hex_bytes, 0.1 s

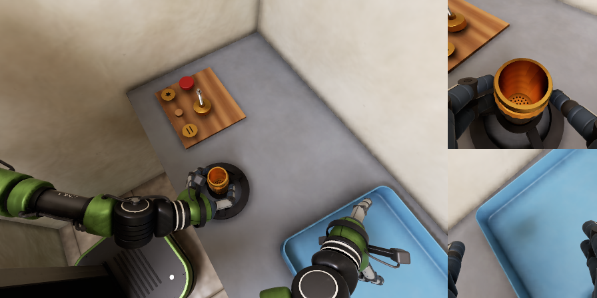R 268 550 39, 67 74 11, -7 21 -98, 126, tips 0 -75 146, 12 74 147, -12 74 147. L -49 611 187, 37 63 68, 88 0 -48, 59, tips 0 39 145, 12 -38 147, -12 -38 146. Base. Camera 1522, -5 91 41, 100 5 0

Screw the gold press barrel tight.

8008008008008008000008008008008008008008008008008087FD8047EE7FF81194E8007C57FF8008448008008407FF800800800
